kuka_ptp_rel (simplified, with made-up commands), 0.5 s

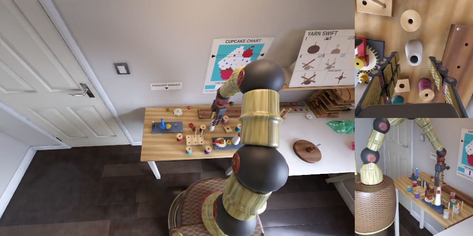R joints 15 24 32 88 0 34 -112, 590 -153 124, 1 0 -100, 99 12 1, 56. Torso joints 297. Base. Camera 51 181 977, 57 -7 -82, -12 -99 0

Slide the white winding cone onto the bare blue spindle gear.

PTP_REL {A1 -0.11, A2 3.15, A3 1.12, A4 -1.53, A5 0.00, A6 -2.53, A7 0.09}
GRIP(25.8)
